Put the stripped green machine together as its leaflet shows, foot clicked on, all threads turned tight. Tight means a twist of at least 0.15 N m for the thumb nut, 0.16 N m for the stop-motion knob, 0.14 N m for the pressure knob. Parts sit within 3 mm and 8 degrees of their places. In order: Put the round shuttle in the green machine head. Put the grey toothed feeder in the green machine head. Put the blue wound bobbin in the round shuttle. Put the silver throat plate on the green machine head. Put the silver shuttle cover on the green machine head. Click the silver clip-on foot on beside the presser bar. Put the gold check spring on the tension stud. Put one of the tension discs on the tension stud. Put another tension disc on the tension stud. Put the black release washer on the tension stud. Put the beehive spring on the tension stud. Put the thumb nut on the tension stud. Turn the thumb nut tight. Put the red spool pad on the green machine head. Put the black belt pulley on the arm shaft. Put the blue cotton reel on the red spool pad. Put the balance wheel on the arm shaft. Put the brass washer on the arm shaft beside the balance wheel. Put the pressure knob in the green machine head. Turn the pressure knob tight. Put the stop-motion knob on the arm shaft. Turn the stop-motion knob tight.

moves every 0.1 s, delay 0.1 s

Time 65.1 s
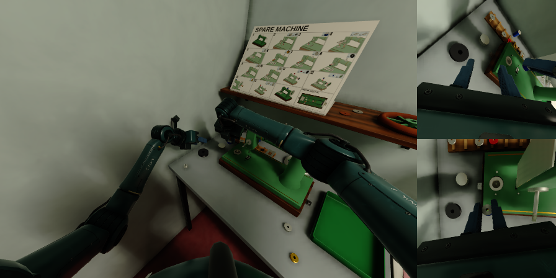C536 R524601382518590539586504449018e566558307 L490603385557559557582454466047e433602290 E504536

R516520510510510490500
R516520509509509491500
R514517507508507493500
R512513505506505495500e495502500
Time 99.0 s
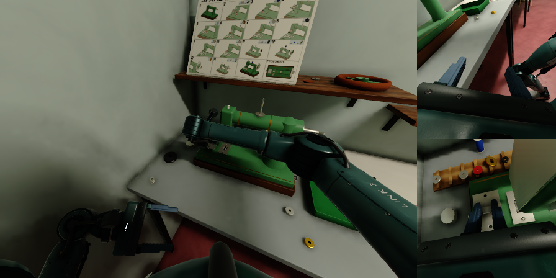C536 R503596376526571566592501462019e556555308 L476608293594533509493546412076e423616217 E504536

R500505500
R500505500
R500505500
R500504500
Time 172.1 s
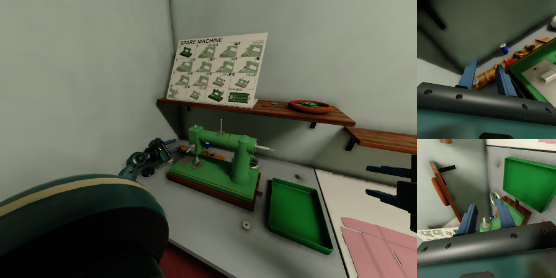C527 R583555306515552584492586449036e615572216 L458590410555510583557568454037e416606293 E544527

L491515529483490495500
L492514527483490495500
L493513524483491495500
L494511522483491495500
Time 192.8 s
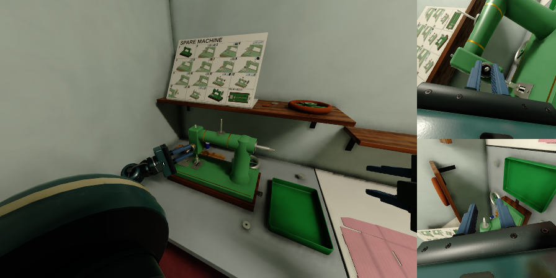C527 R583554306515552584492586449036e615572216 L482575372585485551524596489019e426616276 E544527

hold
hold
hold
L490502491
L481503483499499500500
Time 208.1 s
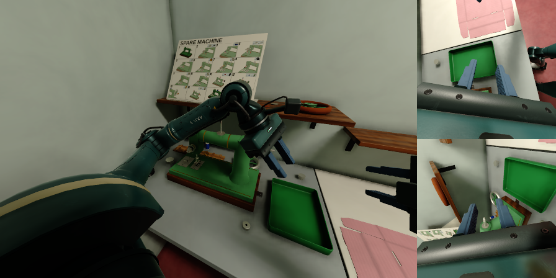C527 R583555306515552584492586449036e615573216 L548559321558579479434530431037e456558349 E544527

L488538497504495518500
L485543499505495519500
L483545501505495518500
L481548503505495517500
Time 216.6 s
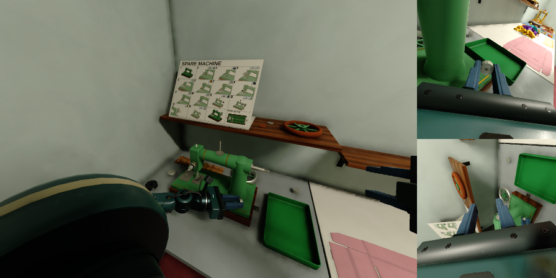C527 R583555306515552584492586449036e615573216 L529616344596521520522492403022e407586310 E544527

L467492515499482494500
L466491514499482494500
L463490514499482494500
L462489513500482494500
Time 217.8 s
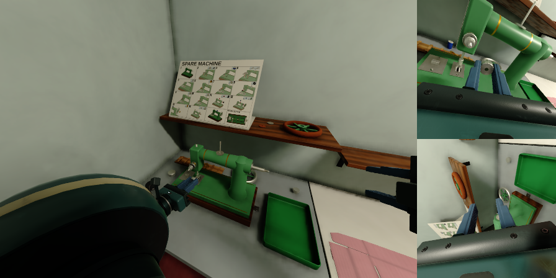C527 R583555306515552584492586449036e615573216 L485603359558503581580478444022e405596255 E544527

L486491510500490498500
L497495513500495499500
L502498510
hold
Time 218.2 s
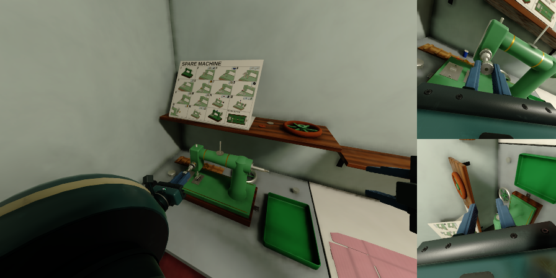C527 R583555306515552584492586449036e615573216 L476599363542501591587474459022e406597255 E544527

hold
hold
hold
L500500502499500500500
L501500503
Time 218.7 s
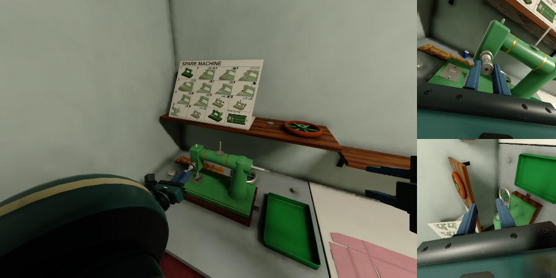C527 R583555306515552584492586449036e615573216 L477599364542501591588474460022e405597256 E544527

L502500504
L502500504
L502499505
L502499504
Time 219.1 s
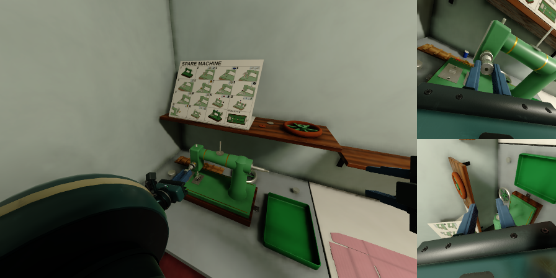C527 R583555306515552584492586449036e615573216 L477599365542501591588473460022e404597259 E544527

L502500504
L502500504
L502500504
L501500504
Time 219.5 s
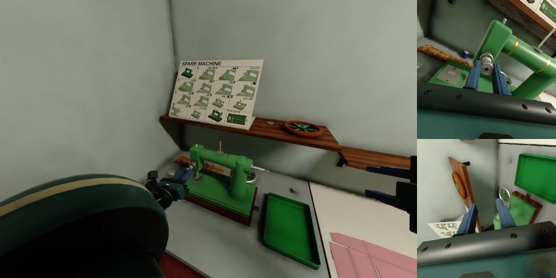C527 R583555306515552584492586449036e615573216 L478599368542501591588473460022e404597262 E544527

hold
L500500501
hold
hold
L500500500508500519500e492493509
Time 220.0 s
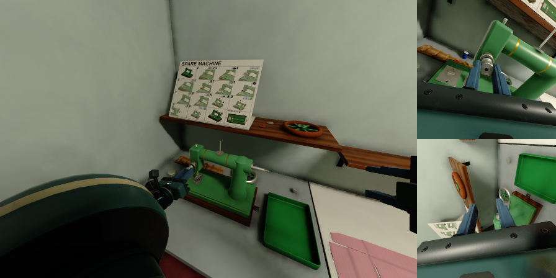C527 R583555306515552584492586449036e614573216 L478599369542501591588473460022e404597263 E544527

L500500500517500538500
L501500500521501546500
L501501500522501546500
L501501500522501546500
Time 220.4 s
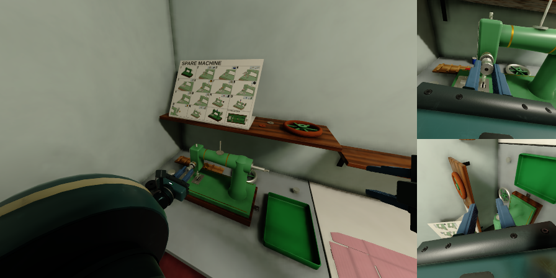C527 R583555306515552584492586449036e615572216 L478598369542502591589521459022e398591270 E544527

L501501499521501546500e487473527
L501501499521502547500e492480520
L501502499520502545500
L501502499515502534500
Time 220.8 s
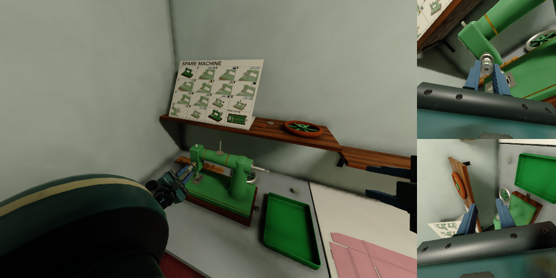C527 R583555306515552584492586449036e615573216 L478598369541501591552582476022e393581280 E544527

L501502499510502523500
L501502499507501517500
L501503499506501516500
L501503499506501515500
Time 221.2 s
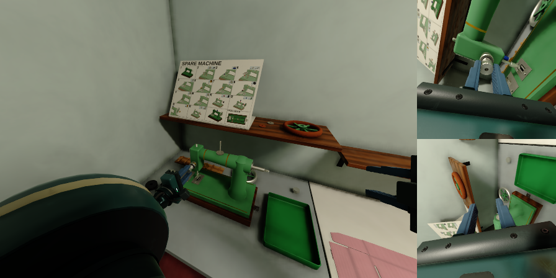C527 R583555306515552584492586449036e615573216 L479598369541501591518598491022e391576286 E544527

L501503499505501514510
L501503499503501509509
hold
hold
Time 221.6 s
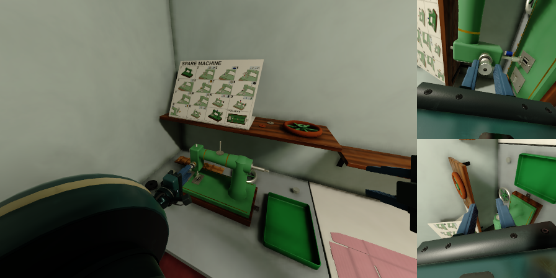C527 R583555306515552584492586449036e615573216 L479599368541501591496600500031e391573289 E544527

L500500501498500497500
L500500500490500479500
L500499500481499460500
L499499500476499450500
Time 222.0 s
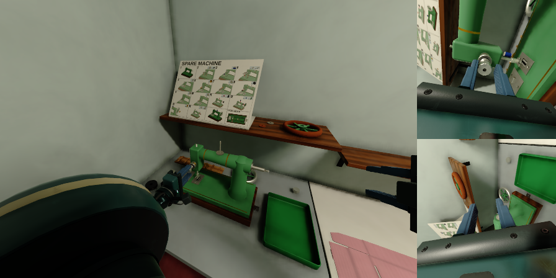C527 R583555306515552584492586449036e615573216 L479599369542502591500600498031e391575287 E544527

L500499500475499448500
L500500500476499448500
L500500500476499448500
L499500500476499449500
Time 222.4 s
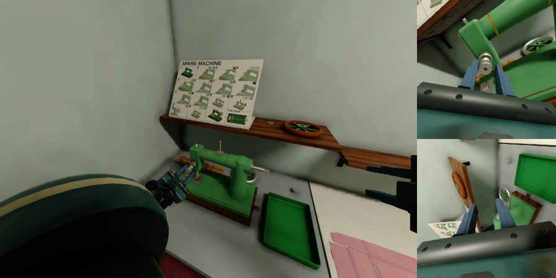C527 R583555306515552584492586449036e615573216 L479599369542502591565570469031e396587274 E544527

L500500500476499448500
L500499500476499447500
L500499500476499448500
L499500500476499449500
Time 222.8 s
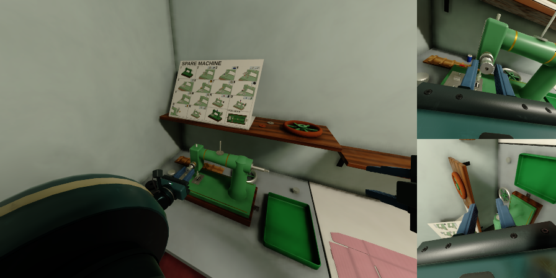C527 R583555306515552584492586449036e615573216 L479599369542502591591493459031e405599263 E544527

L499500500476499449500
L500500500476499449500
L500499500476499450500
L500500500476499449500
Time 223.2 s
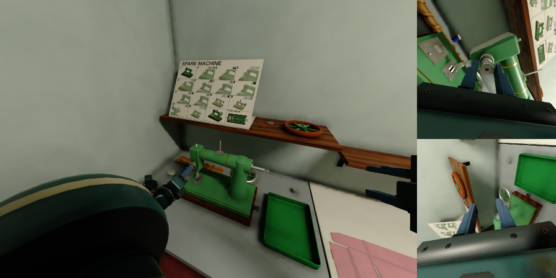C527 R583555306515552584492586449036e615573216 L478599369542502591549415479031e413605257 E544527

L500500500476499449500
L499500500476499448500
L499500500476499449500
L499500500476499448500
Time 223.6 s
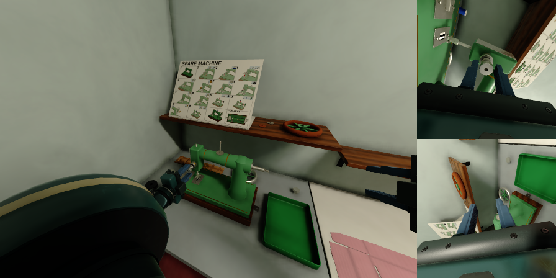C527 R583555306515552584492586449036e615573216 L478599369542502591475404513031e419609253 E544527

L500500500477499449500
L500500500476499449500
L500500500476500449500
L499500500477500449500e525509493
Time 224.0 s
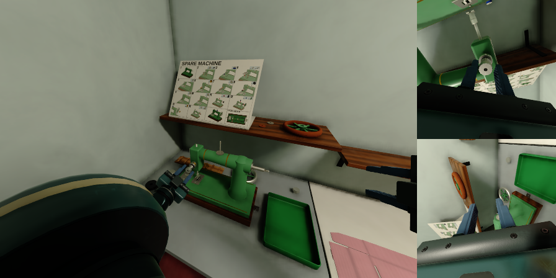C527 R583555306515552584492586449036e615573216 L478599369541502591423448536031e427612250 E544527

L499501500476499448500
L500500500476499449500e527509494
L501500500478499452486e513504498
L500500500487500471500
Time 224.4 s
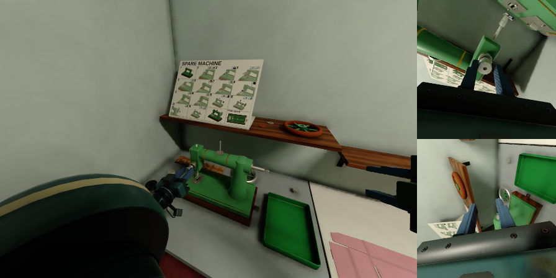C527 R583555306515552584492586449036e614573216 L478599369542502591416538538031e438616247 E544527

L500500500497500493500
L500500500509500520500
L500500500519501541500
L499502501523501552500
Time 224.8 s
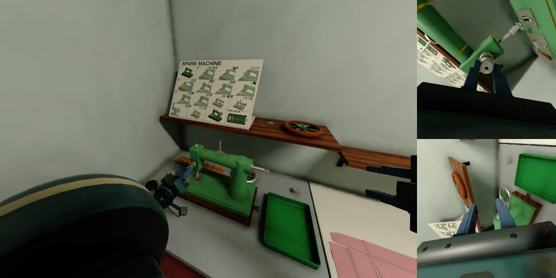C527 R583555306515552584492586449036e614573216 L478598369542501591423553535024e437616248 E544527

L499502501523500550500
L499502501518500539493
L498502501511500527500
L498502501508500520500
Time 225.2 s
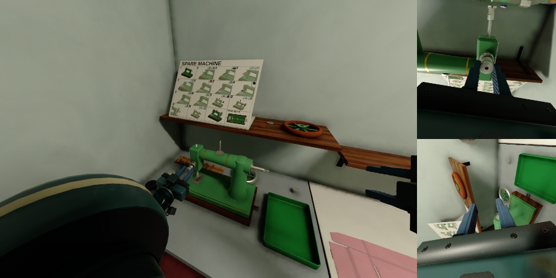C527 R583555306515552584492586449036e614573216 L479598368542501591411483542023e427612250 E544527

L498502501508500518500
L498502501508500518500
L498502501509500521500
L498502501514500532504
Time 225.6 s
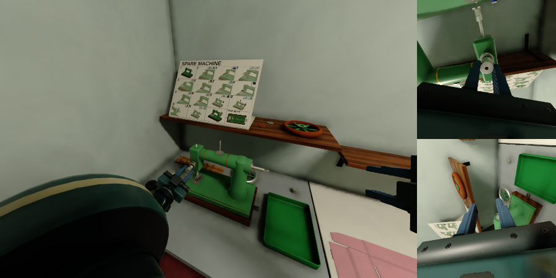C527 R583555306515552584492586449036e614573216 L479598368542501591420454538023e423611251 E544527

L498501501521500545500
L499501501524500551500
L499501501524500552500
L499501501524501552500
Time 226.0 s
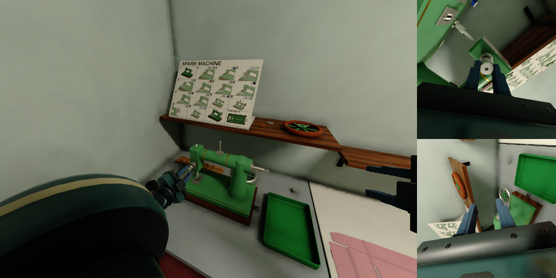C527 R583555306515552584492586449036e614573216 L479599369542502591460410520023e419608254 E544527

L499501501525501554500
L499501501525501553500
L499501501524501553500
L499501501524501552500
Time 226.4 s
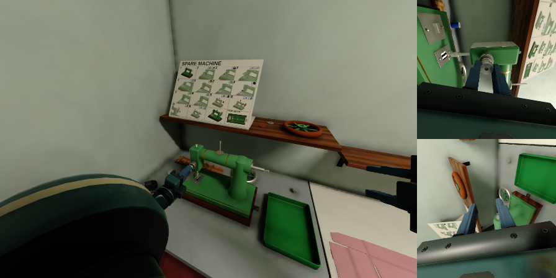C527 R583555306515552584492586449036e614573216 L479599369542502591525404490023e412604257 E544527

L499501501525501553500
L499501500525501553500e481481518
L499501500524501552500
L500501500524501552500
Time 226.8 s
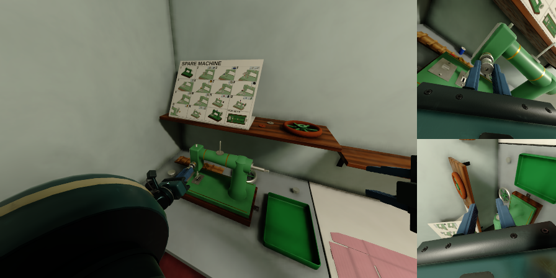C527 R583555306515552584492586449036e614573216 L478599369542502591582455463023e403597264 E544527

L500501500524502552500
L500502500523502552500
L500502500524502552500e487474527
L500502500524502552500e494485515
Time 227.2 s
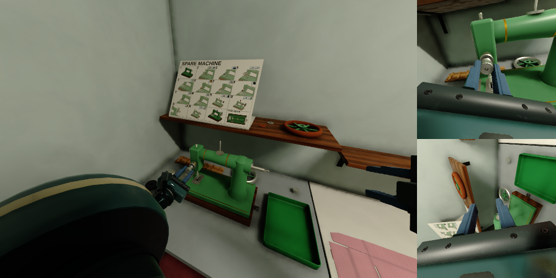C527 R583555306515552584492586449036e614573216 L478598369541501591580547463023e394585276 E544527

L500502500523502552500e495486514
L500502500523501552500
L500502500522501549500
L500502500513501531500
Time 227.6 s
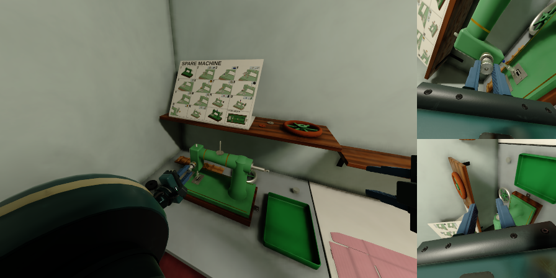C527 R583555306515552584492586449036e614573216 L478598369541501591522597489023e392577284 E544527

L500502500504501511504
hold
hold
hold
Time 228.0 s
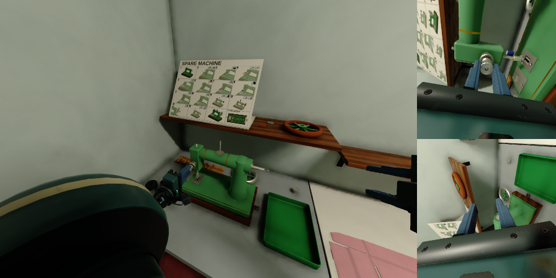C527 R583555306515552584492586449036e615572216 L478598369542501591494600502023e391573289 E544527

hold
L500502500489500479510
L500502500479499458509
L500502500474499447500
L501500500475499447500
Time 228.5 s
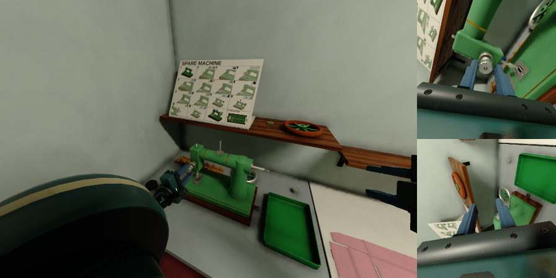C527 R583555306515552584492586449036e615572216 L478599369541502591532593484031e392578284 E544527

L500499500476499448500
L500499500476499448500
L500499500476499449500
L500499500476499449500
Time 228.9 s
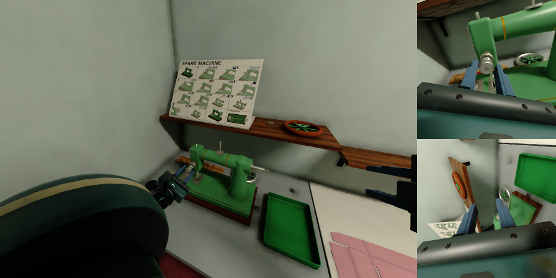C527 R583554306515552584492586449036e615572216 L478599369541502591585535461031e398591270 E544527

L500499500476499448500
L500500500476499449500
L500500500476499448500
L500500500476499448500
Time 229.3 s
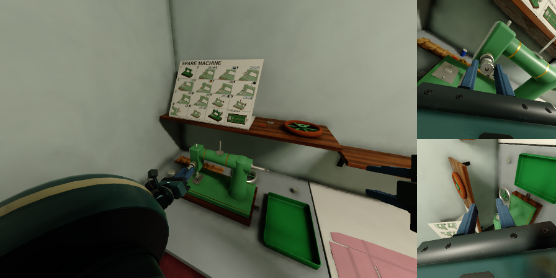C527 R583555306515552584492586449036e615572216 L478598369542502591581454464031e407600261 E544527

L499500500476499448500
L499500500476499449500
L500500500476499450500
L500500500476499449500
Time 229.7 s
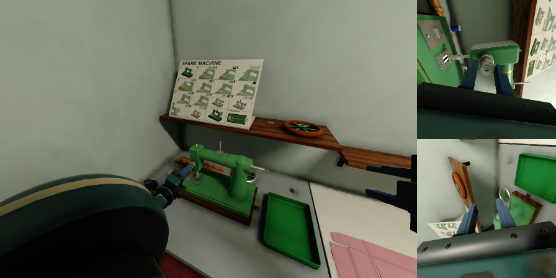C527 R583555306515552584492586449036e615572216 L478599369542502591532406488031e414606256 E544527

L500500500476499448500
L500500500476499449500
L500500500477499449500
L499500501477499449500
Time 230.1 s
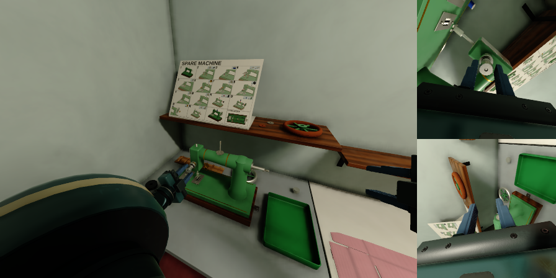C527 R583555306515552584492586449036e615572216 L478599369542502591458412521031e421610253 E544527

L499500501476499449500
L500500500476500449500e524509493
L500500500476499449500
L500501500478499453485
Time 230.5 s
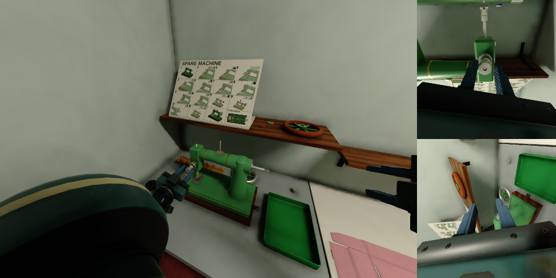C527 R583555306515552584492586449036e615573216 L478599369542502591410485542031e430614250 E544527

L500500500486500470500
L500500500497500492500
L498500501510500520500
L498501501519500542500
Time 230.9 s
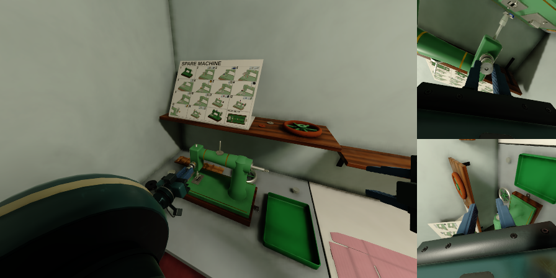C527 R583555306515552584492586449036e614573216 L479599369542502591412524541023e437616248 E544527

L498501501524500552500
L498501501525500555500
L498501501525500554500
L498501501525501555500
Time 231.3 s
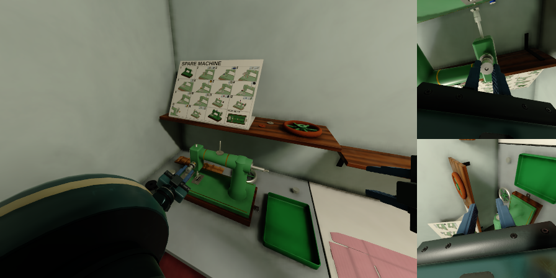C527 R583555306515552584492586449036e614573216 L479599369542501591424446536022e428613250 E544527

L498501501525501555500
L498501501525501554500
L498501501525501555500
L498501501525500554500
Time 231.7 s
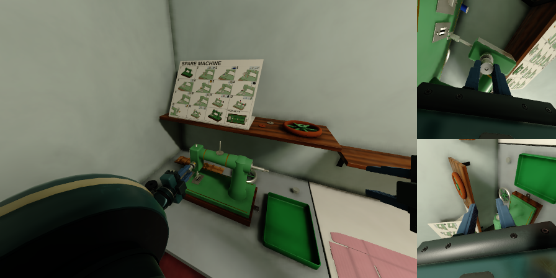C527 R583555306515552584492586449036e614573216 L479599369542501591486401508022e420609253 E544527

L498500501525500554500
L499500501525501554500
L499500501525501555500
L499500501525501554500e482486512
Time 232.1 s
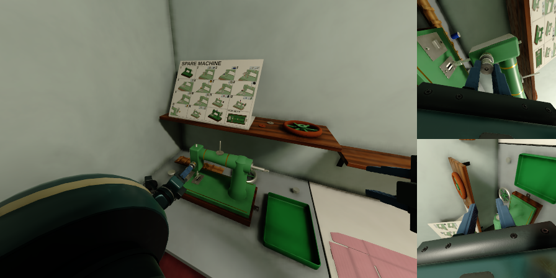C527 R583555306515552584492586449036e614573216 L479599369542502591558422475022e413605257 E544527

L499501500525501554500
L499501500525501554500
L499501500525501555500
L499501500525502554500
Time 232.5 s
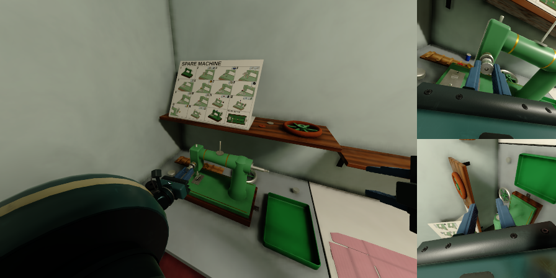C527 R583555306515552584492586449036e614573216 L478599369541502591591495459022e405599263 E544527

L500501500525502554500
L500501500525502554500
L500502500524502554500
L500502500524502554500
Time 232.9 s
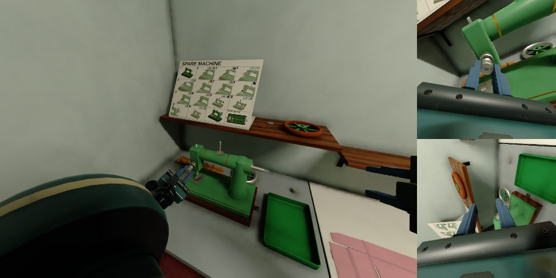C527 R583555306515552584492586449036e614573216 L478599369541501591564571471022e396587274 E544527

L500502500524502553500
L500502500522502549500
L500502500513502532500
L500503500505501513500
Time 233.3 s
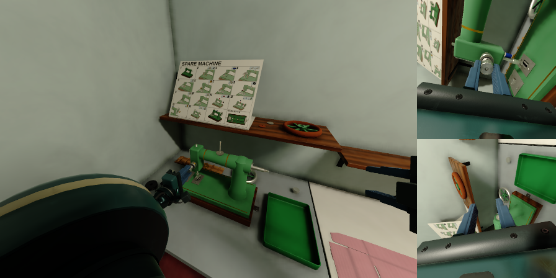C527 R583555306515552584492586449036e614573216 L478598369541501591499600500022e391574288 E544527

hold
L500503500499500501500
hold
hold
L500500500500500500500
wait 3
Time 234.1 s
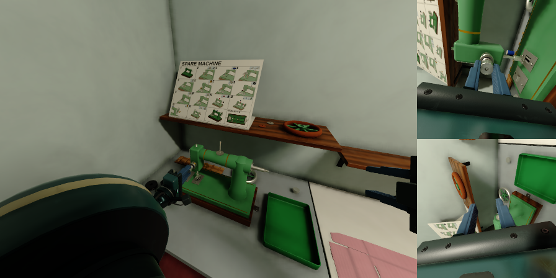C527 R583555306515552584492586449036e614573216 L478598369542501591493600502022e391572290 E544527

L500501500489500479510
L500502500479499458509
L500502500474499448500
L501500499475499447500
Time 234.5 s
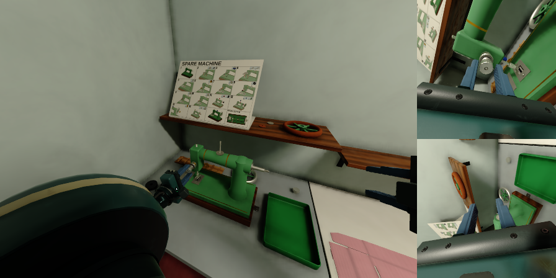C527 R583555306515552584492586449036e615573216 L478599369541502591531594484031e392577285 E544527

L500500499476499448500
L500500500476499448500
L500500500476499449500
L500499500476499449500
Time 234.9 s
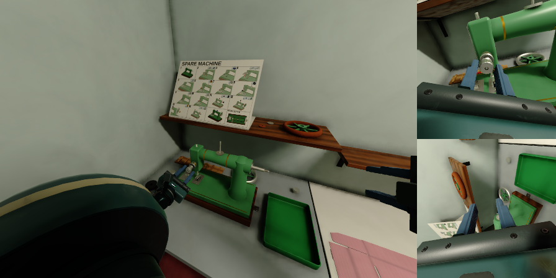C527 R583555306515552584492586449036e615573216 L478599369542502591585536461031e398591271 E544527

L500499500476499448500
L500499500476499448500
L500500500476499449500
L500500500476499448500
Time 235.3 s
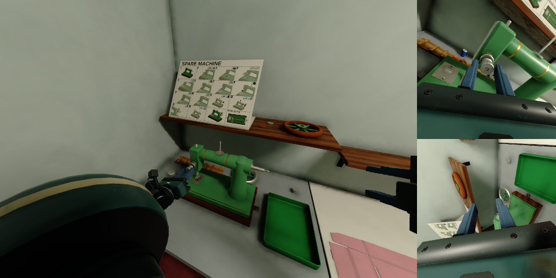C527 R583555306515552584492586449036e615573216 L479599369542502591581454464031e407600261 E544527

L500500500476499449500
L499500500476499449500
L499499500476499449500
L500500500476499449500
